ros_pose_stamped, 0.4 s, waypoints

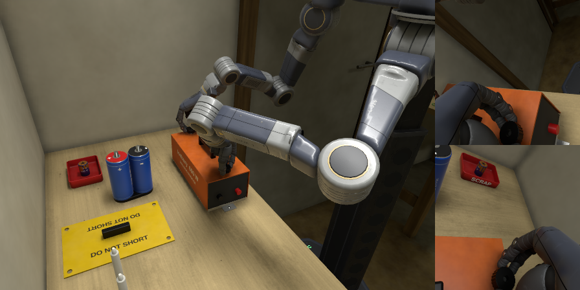R 498 -185 128, 0 1 -100, 95 -32 0, 24, tips 14 27 124, 24 66 126, 6 67 125, -10 43 56, -22 42 51. L 422 59 127, 0 0 -100, 48 88 0, 23, tips 15 -28 124, 24 -66 125, 6 -66 125, -10 -43 57, -22 -42 51. Base. Camera 566 731 611, -15 -84 -51, -99 16 3
right_pose: {position: {x: 0.4979, y: -0.1850, z: 0.1280}, orientation: {x: -0.811, y: -0.585, z: -0.004, w: 0.002}}
right_gripper: {position: 0.0241}
right_thumb: {thumb_x: 0.0142, thumb_y: 0.0271, thumb_z: 0.1243}
right_index: {index_x: 0.0244, index_y: 0.0658, index_z: 0.1257}
right_middle: {middle_x: 0.0058, middle_y: 0.0667, middle_z: 0.1249}
right_ring: {ring_x: -0.0100, ring_y: 0.0426, ring_z: 0.0561}
right_little: {little_x: -0.0217, little_y: 0.0421, little_z: 0.0509}
left_pose: {position: {x: 0.4219, y: 0.0594, z: 0.1267}, orientation: {x: 0.250, y: 0.968, z: 0.002, w: 0.001}}
left_gripper: {position: 0.0230}
left_thumb: {thumb_x: 0.0147, thumb_y: -0.0282, thumb_z: 0.1239}
left_index: {index_x: 0.0240, index_y: -0.0660, index_z: 0.1252}
left_middle: {middle_x: 0.0063, middle_y: -0.0665, middle_z: 0.1249}
left_ring: {ring_x: -0.0104, ring_y: -0.0430, ring_z: 0.0565}
left_little: {little_x: -0.0219, little_y: -0.0418, little_z: 0.0511}
base: {forward: 0.0000, left: 0.0000, turn_left: 0.000}

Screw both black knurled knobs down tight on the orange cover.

right_pose: {position: {x: 0.4983, y: -0.1849, z: 0.1291}, orientation: {x: -0.915, y: -0.403, z: -0.001, w: -0.001}}
right_gripper: {position: 0.0091}
right_thumb: {thumb_x: 0.0173, thumb_y: 0.0461, thumb_z: 0.1184}
right_index: {index_x: 0.0221, index_y: 0.0554, index_z: 0.1227}
right_middle: {middle_x: 0.0055, middle_y: 0.0593, middle_z: 0.1218}
right_ring: {ring_x: -0.0101, ring_y: 0.0432, ring_z: 0.0560}
right_little: {little_x: -0.0212, little_y: 0.0416, little_z: 0.0512}
left_pose: {position: {x: 0.4219, y: 0.0587, z: 0.1279}, orientation: {x: 0.442, y: 0.897, z: 0.001, w: -0.002}}
left_gripper: {position: 0.0083}
left_thumb: {thumb_x: 0.0168, thumb_y: -0.0489, thumb_z: 0.1180}
left_index: {index_x: 0.0221, index_y: -0.0553, index_z: 0.1223}
left_middle: {middle_x: 0.0054, middle_y: -0.0570, middle_z: 0.1218}
left_ring: {ring_x: -0.0104, ring_y: -0.0430, ring_z: 0.0555}
left_little: {little_x: -0.0214, little_y: -0.0413, little_z: 0.0516}
base: {forward: -0.0001, left: 0.0000, turn_left: 0.000}
